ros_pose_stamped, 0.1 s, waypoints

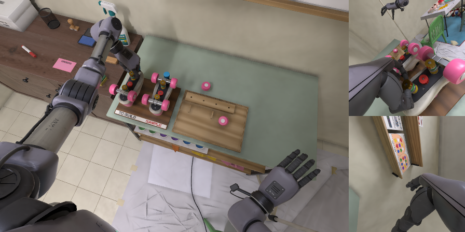R 444 -256 299, 75 -49 -44, 58 16 80, 96, tips 15 -12 123, 26 105 124, 5 106 125, -16 106 122, -40 102 103. L 512 471 156, 0 1 -100, -5 100 1, 12, tips 15 -27 108, 22 -63 109, 5 -45 62, -12 -43 56, -28 -40 51. Base. Head 33 69. Camera 207 30 869, 30 20 -93, 54 -84 0
right_pose: {position: {x: 0.4443, y: -0.2556, z: 0.2991}, orientation: {x: 0.633, y: 0.566, z: 0.139, w: 0.509}}
right_gripper: {position: 0.0960}
right_thumb: {thumb_x: 0.0150, thumb_y: -0.0120, thumb_z: 0.1231}
right_index: {index_x: 0.0259, index_y: 0.1054, index_z: 0.1244}
right_middle: {middle_x: 0.0050, middle_y: 0.1062, middle_z: 0.1253}
right_ring: {ring_x: -0.0161, ring_y: 0.1062, ring_z: 0.1217}
right_little: {little_x: -0.0397, little_y: 0.1020, little_z: 0.1032}
left_pose: {position: {x: 0.5123, y: 0.4706, z: 0.1565}, orientation: {x: 0.024, y: -1.000, z: -0.004, w: 0.000}}
left_gripper: {position: 0.0119}
left_thumb: {thumb_x: 0.0151, thumb_y: -0.0272, thumb_z: 0.1080}
left_index: {index_x: 0.0223, index_y: -0.0629, index_z: 0.1094}
left_middle: {middle_x: 0.0050, middle_y: -0.0453, middle_z: 0.0625}
left_ring: {ring_x: -0.0118, ring_y: -0.0429, ring_z: 0.0556}
left_little: {little_x: -0.0278, little_y: -0.0405, little_z: 0.0505}
base: {forward: 0.0000, left: 0.0000, turn_left: 0.000}
head: {pan: 0.575, tilt: 1.201}

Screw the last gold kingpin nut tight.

right_pose: {position: {x: 0.4437, y: -0.2546, z: 0.2988}, orientation: {x: 0.636, y: 0.565, z: 0.139, w: 0.507}}
right_thumb: {thumb_x: 0.0150, thumb_y: -0.0119, thumb_z: 0.1231}
right_ring: {ring_x: -0.0161, ring_y: 0.1062, ring_z: 0.1218}
left_pose: {position: {x: 0.5119, y: 0.4721, z: 0.1561}, orientation: {x: 0.216, y: -0.976, z: -0.002, w: 0.000}}
left_gripper: {position: 0.0128}
left_thumb: {thumb_x: 0.0151, thumb_y: -0.0258, thumb_z: 0.1080}
left_index: {index_x: 0.0222, index_y: -0.0626, index_z: 0.1092}
left_middle: {middle_x: 0.0050, middle_y: -0.0444, middle_z: 0.0629}
left_ring: {ring_x: -0.0116, ring_y: -0.0430, ring_z: 0.0557}
left_little: {little_x: -0.0274, little_y: -0.0397, little_z: 0.0511}
base: {forward: 0.0001, left: 0.0001, turn_left: 0.000}
head: {pan: 0.572, tilt: 1.200}
